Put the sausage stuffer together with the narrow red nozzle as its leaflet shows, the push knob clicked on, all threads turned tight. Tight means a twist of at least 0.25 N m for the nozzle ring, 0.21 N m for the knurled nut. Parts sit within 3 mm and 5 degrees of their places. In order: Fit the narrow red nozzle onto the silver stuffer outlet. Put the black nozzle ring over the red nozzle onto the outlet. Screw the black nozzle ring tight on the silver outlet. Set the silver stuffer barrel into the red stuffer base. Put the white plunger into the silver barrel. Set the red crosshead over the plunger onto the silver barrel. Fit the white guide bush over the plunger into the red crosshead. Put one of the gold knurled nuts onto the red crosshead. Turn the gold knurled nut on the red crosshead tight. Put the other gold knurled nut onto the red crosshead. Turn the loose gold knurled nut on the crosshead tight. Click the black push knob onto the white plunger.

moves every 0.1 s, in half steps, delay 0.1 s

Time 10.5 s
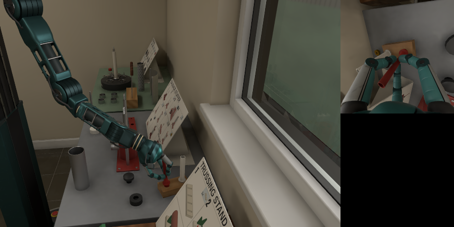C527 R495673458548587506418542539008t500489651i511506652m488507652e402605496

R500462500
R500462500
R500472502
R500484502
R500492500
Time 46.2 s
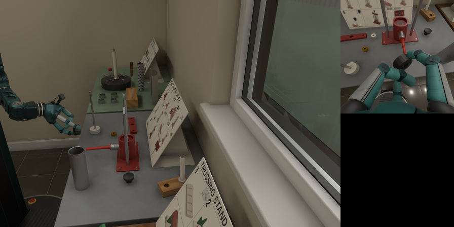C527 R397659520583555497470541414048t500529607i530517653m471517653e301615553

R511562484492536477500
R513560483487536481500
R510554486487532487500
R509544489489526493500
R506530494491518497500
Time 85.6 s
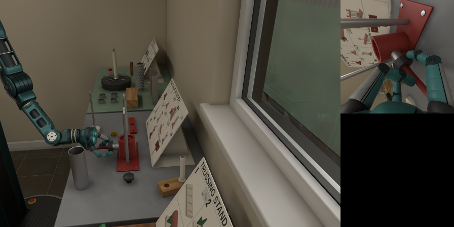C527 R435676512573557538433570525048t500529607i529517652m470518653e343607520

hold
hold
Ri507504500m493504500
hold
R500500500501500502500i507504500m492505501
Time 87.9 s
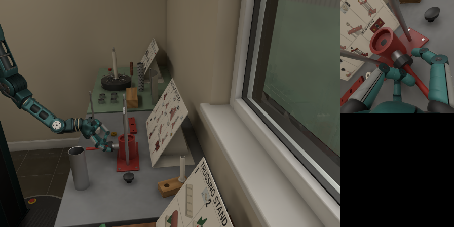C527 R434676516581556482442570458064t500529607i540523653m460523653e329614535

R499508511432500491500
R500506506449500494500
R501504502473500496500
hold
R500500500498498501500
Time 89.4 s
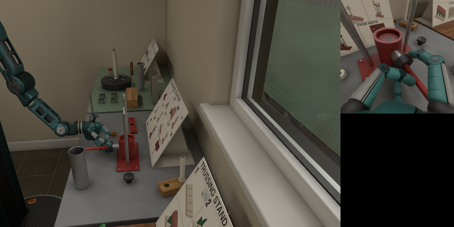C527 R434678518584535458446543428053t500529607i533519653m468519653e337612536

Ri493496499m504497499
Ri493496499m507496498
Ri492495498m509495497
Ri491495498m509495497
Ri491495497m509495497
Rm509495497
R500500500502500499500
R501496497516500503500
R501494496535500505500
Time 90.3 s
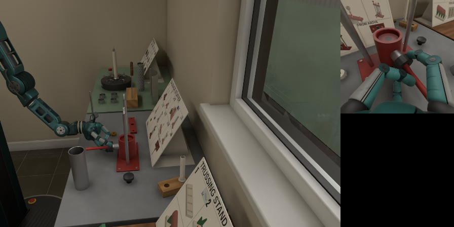C527 R434678517584535458446543428048t500529607i530517653m471517653e337612536

R501490491557500506500
R502490489575500509500
R503490484582500511500
R503492484584500512500
R502494482584500510500
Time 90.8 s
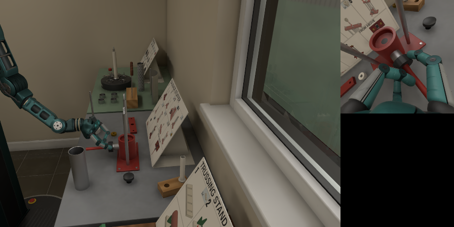C527 R434676516581556482442569457048t500529607i530517653m471517653e329614535

R502498482585500509500
R502500482584500510500
R503502484580500511500
R504504486565500510500
R503502491544500506500
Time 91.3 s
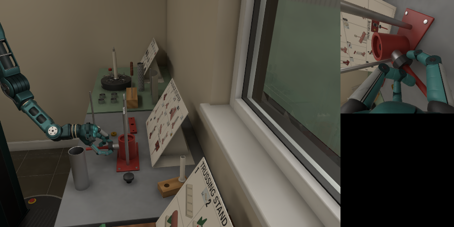C527 R435676513575560527435575513048t500529607i529517652m470517653e338611525

R501502496522500503500
hold
hold
hold
Ri507504500m493504500
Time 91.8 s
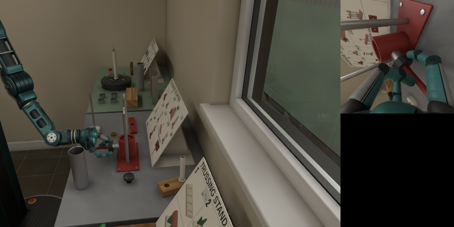C527 R435676512573555539433569528048t500529607i529517652m470517653e345606518

hold
R500500500i507504500m493504500
R500500500i507504500m493504500
Ri506503500
Ri504502500
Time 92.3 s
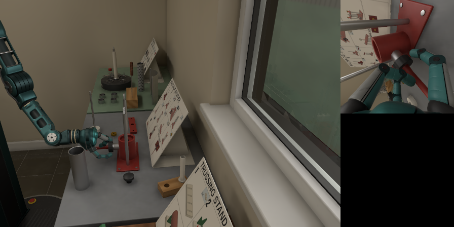C527 R435676512573556539433569528058t500529607i536521652m464521653e345606518

hold
Rm500500499
hold
hold
R499500504487500500500
R498498507472500497500
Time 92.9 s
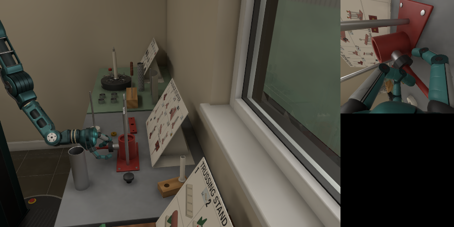C527 R435676512573556539433569528064t500529607i540523652m460523652e345606518

R498496513449500494500
R497494516432500491500
R496496520420500489500
R498500518418500488500
R499504517418500488500
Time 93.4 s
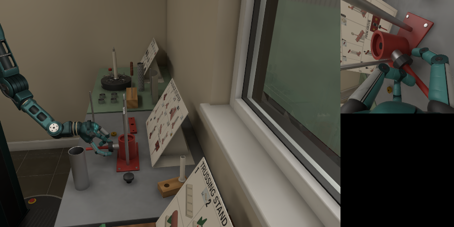C527 R435676514576564515436577498064t500529607i540523652m460523652e332613530

R499506515416500488500
R497508516416500488500
R498508513418500489500
R499508509434500491500
R499506504451500493500
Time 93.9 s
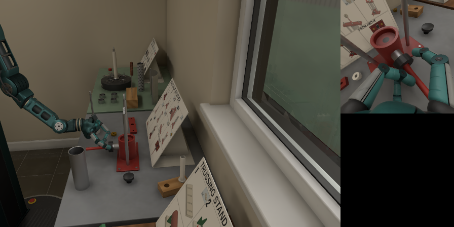C527 R434677517582547468444557440065t500529607i540523652m460523652e331614536

R501502502473500496500
hold
hold
hold
Ri494496501m506497501
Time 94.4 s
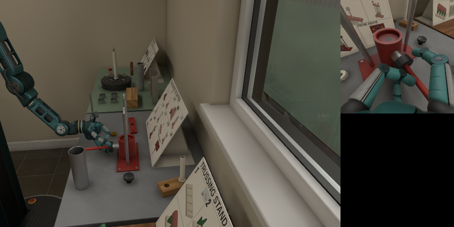C527 R434677518584536458445544429065t500529607i540523652m460523652e336613536

hold
Ri493496500m506496500
Ri493496500m507496500
Ri493496500m507496500
Ri494497500m506496500
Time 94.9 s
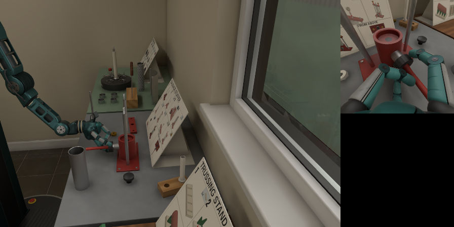C527 R434677518584536458445544429055t500529607i534520653m466520653e336613536

Ri493496499m506497500
Ri491495497m508495498
Ri491495497m509495497
Ri491495497m509495497
Ri491495497m509495497
Rm509495497
R500500500503500501500
R501498497516500503500
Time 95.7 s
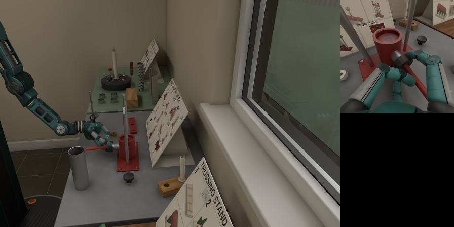C527 R434677517583536458445544429049t500529607i530517653m470517653e336613536

R501494496533500504500
R502492493555500507500
R502490489573500509500
R503490484582500511500
R503492484585500509500
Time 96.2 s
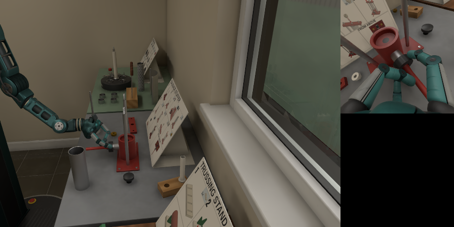C527 R434676516581552474443564448049t500529607i530517653m470517653e329614535

R503496484585500509500
R503498484584500512500
R503500484582500512500
R503502484580500511500
R502504489564502508500
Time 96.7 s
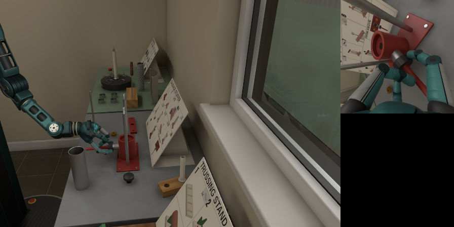C527 R435676513575563519436577503049t500529607i530517653m470517653e335612528

R502504493542502507500
R501502496520500504500
hold
R500500500500500500500
hold
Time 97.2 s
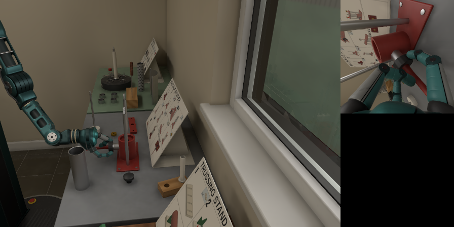C527 R435676512573556540432568528049t500529607i530517653m470517653e345607519

Ri507504500m493504500
hold
R500500500i507504501m492505501
Ri507504500m493504500
hold
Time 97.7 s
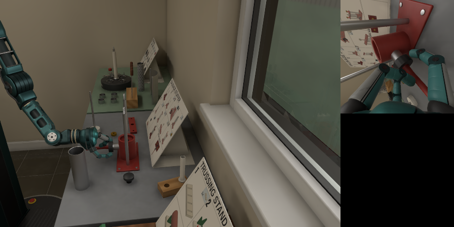C527 R435676512573556539433568528056t500529607i535520653m465520653e344607519

Rm498501499
hold
hold
hold
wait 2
R501498504489500498500
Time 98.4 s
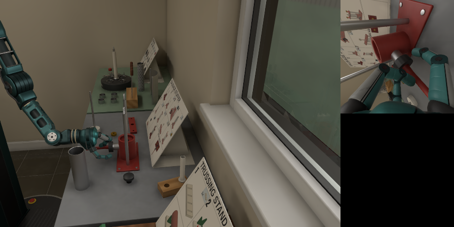C527 R435676512573556539433568528065t500529607i540523653m460523653e344607519

R500498506471500495500
R498496513449500492500
R497496516432500491500
R496496518422500488500
R498498518418500488500
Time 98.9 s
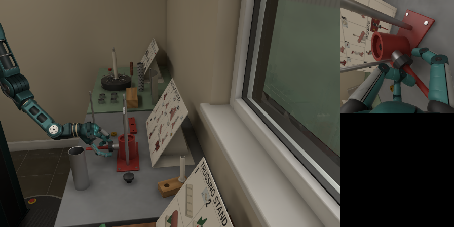C527 R435676514576563515436577498065t500529607i540523653m460523653e335612528

R498504518418500489500
R499506515418500489500
R499508515418500488500
R498510513420500489500
R499508511434500491500
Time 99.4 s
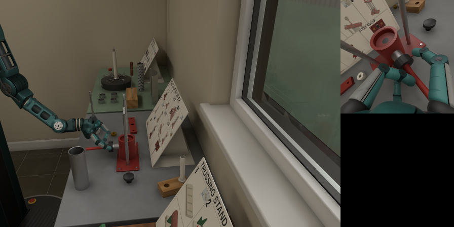C527 R435677517582550472444562445065t500529607i540523653m460523653e330614535

R499506504451500493500
R501502502473500496500
hold
hold
R499500498
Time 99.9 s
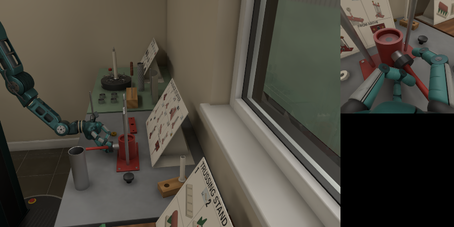C527 R435677518584537459446546429065t500529607i540523653m460523653e336613536

Ri492496500m507496500
Ri493496500
Ri493496500m507496500
Ri493496500m507496500
Ri493496500m507496500
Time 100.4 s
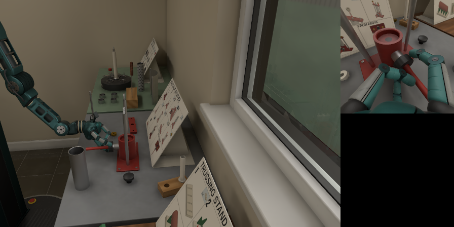C527 R435677518584537459446546429054t500529607i533519653m467519653e336613536

hold
Ri493496499m505497500
Ri491495498m508495499
Ri491495497m509495498
Ri491495497m509495497
Rm509495497
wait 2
R502496499515500501500
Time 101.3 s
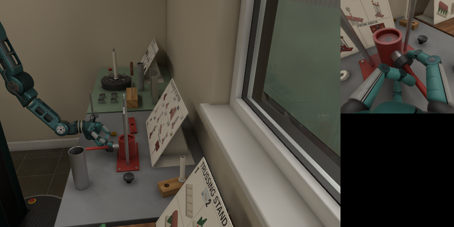C527 R434677517584537459446546430048t500529607i530517653m471517653e336613536

R501494496533500504500
R501492491557500506500
R502490489573500509500
R504490486582500510500
R503494484582500511500
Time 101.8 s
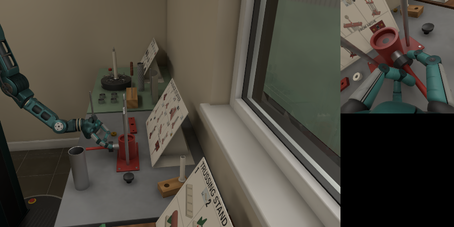C527 R435676516582552476443565449048t500529607i530517653m471517653e330614535

R503496484584500510500
R503498484584500510500
R503500484582500511500
R503504484578500512500
R504504488562500509500
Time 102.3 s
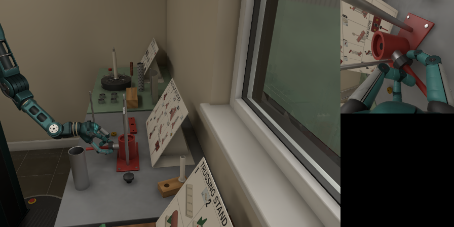C527 R435676513576562520436577503048t500529607i529517653m471517653e335612527

R502502493542500507500
R501502497520500504500
R502500499
hold
hold
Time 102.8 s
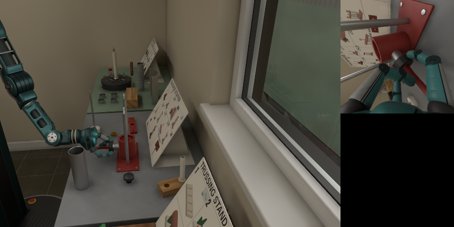C527 R435676512573555540433569528048t500529607i529517653m470517653e345606518

Ri507504500m493504500
hold
Ri507504500m493504500
Ri507504500m493504500
hold
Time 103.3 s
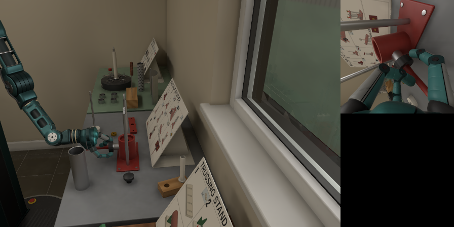C527 R436676512573556539433569528057t500529607i535520653m465520653e345606518

Rm497502499
hold
hold
hold
R499500503489500498500
R497498505473502496500
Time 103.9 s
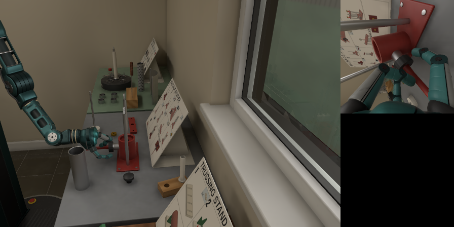C527 R435676512573556539433569528064t500529607i540523653m460523653e345606518

R496498512451502493500
R497496516432500491500
R496496518423500490500
R498498518420500489500
R498504518420500489500
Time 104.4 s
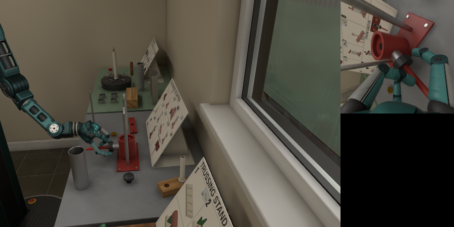C527 R435676514577563511437577493064t500529607i540523653m460523652e333613530

R499506515420500489500
R498508513420500489500
R498508513423500490500
R499506511434500491500
R500506506451500493500
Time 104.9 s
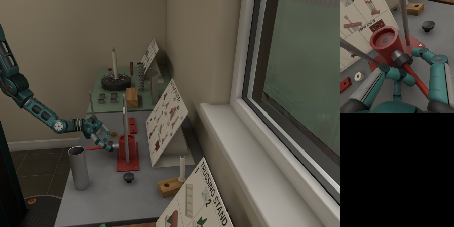C527 R435677517582549470444560443064t500529607i540523653m460523652e331614536

R501502502473500496500
hold
R499500498
hold
hold
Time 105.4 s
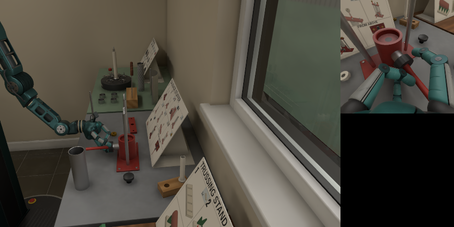C527 R434677518583538460445547431064t500529607i540523653m460523652e335613536

Ri493496500m507496500
hold
Ri493496500
Ri493496500m506496500
Ri493496500m506496500
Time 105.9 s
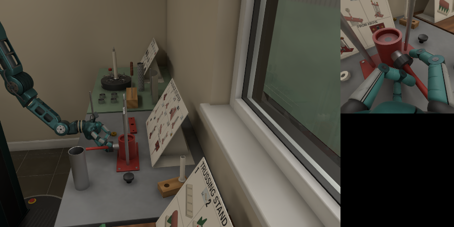C527 R434677517583538460445547431055t500529607i534520653m466520653e335613536

Rm506497500
Ri492496499m505497500
Ri491495497m507496499
Ri491495497m508496498
Ri491495497m509495498
Ri491495497m509495497
Rm509495497
R501500502503500501500m509495497
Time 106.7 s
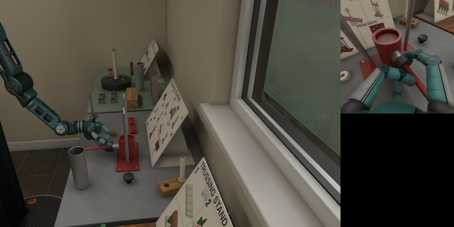C527 R434677517583538460445547431049t500529607i530518653m471517653e335613536

R502498499515500501500
R501494496533500504500
R501492491555500507500
R502490489570500508500
R504490486579500509500
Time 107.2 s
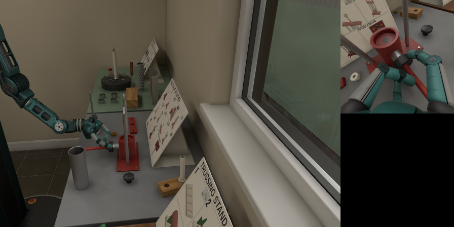C527 R435677516582551473443563446049t500529607i530517653m471517653e331614536

R503492484582500511500
R503496484582500511500
R503498484582500511500
R503500484582500511500
R503502484577500510500
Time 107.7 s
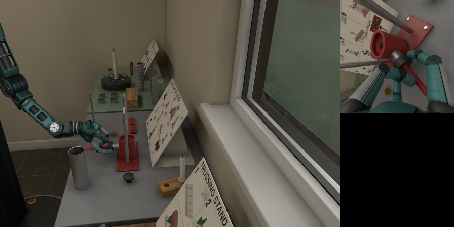C527 R435676514576563516437577499049t500529607i530517653m470517653e333613530

R502504489559502507500
R501502491540502506500
R501500496520500504500
hold
hold
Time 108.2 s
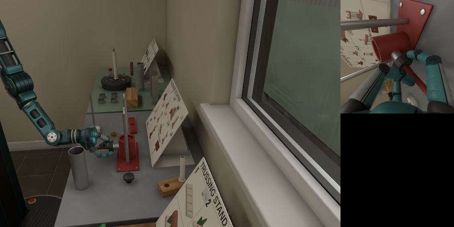C527 R435676512573556539433569528049t500529607i530517653m470517653e344607519

hold
Ri507504500m493504500
hold
Ri507504500m493504500
Ri507504500m493504500
hold
